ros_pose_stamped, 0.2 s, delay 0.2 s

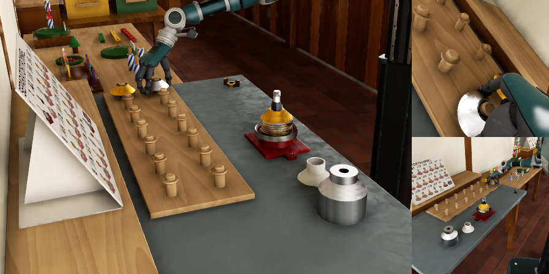R 378 -616 34, 2 -1 -100, 100 -4 2, 87, tips 15 -5 124, 23 95 127, 6 99 125, -10 41 66, -22 39 59. Base. Camera 1468 656 615, -65 -63 -42, -68 73 -4
pose: {position: {x: 0.3782, y: -0.6162, z: 0.0341}, orientation: {x: 0.720, y: 0.694, z: 0.006, w: 0.011}}
gripper: {position: 0.0866}
thumb: {thumb_x: 0.0151, thumb_y: -0.0047, thumb_z: 0.1244}
index: {index_x: 0.0231, index_y: 0.0951, index_z: 0.1273}
middle: {middle_x: 0.0058, middle_y: 0.0987, middle_z: 0.1252}
ring: {ring_x: -0.0100, ring_y: 0.0405, ring_z: 0.0659}
little: {little_x: -0.0217, little_y: 0.0390, little_z: 0.0594}
base: {forward: 0.0000, left: 0.0000, turn_left: 0.000}

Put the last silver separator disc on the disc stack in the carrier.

pose: {position: {x: 0.3784, y: -0.6163, z: 0.0342}, orientation: {x: 0.720, y: 0.694, z: 0.006, w: 0.011}}
gripper: {position: 0.0775}
thumb: {thumb_x: 0.0152, thumb_y: 0.0018, thumb_z: 0.1245}
index: {index_x: 0.0238, index_y: 0.0923, index_z: 0.1251}
middle: {middle_x: 0.0060, middle_y: 0.0935, middle_z: 0.1252}
ring: {ring_x: -0.0100, ring_y: 0.0405, ring_z: 0.0660}
little: {little_x: -0.0215, little_y: 0.0390, little_z: 0.0594}
base: {forward: 0.0001, left: 0.0001, turn_left: 0.000}
